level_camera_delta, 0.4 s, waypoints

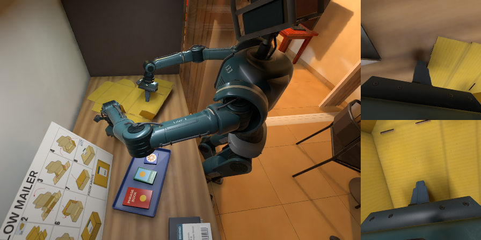R -165 726 820, -10 96 -25, -95 -1 31, 0. L -260 727 519, 1 100 0, 32 -1 95, 0. Base. Camera 743, 4 74 67, 100 -6 0

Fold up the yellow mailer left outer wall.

R503517499500500498501 L498509502500500500500 B500500500
